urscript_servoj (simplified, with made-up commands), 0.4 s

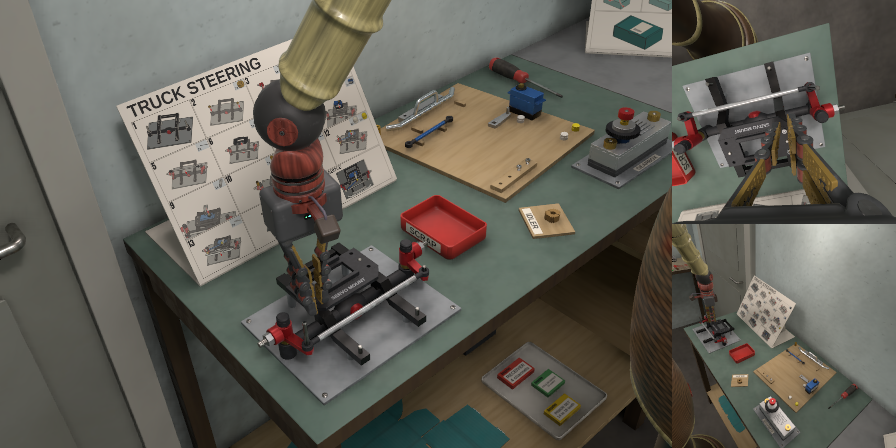R joints -48 33 37 79 0 31 54, 436 444 958, 0 -1 -100, 10 99 -1, 11. Torso joints 415. Base. Camera -200 773 1621, 68 -40 -61, -55 -83 -7
servoj([-0.8297, 0.5769, 0.6452, 1.3738, -0.0026, 0.5473, 0.9338])
rq_move(233)
set_torso([0.415])
set_base([0.000, 0.000, 0.0000])

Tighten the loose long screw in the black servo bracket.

servoj([-0.8264, 0.5710, 0.6488, 1.3816, 0.0011, 0.5419, 0.4399])
rq_move(241)
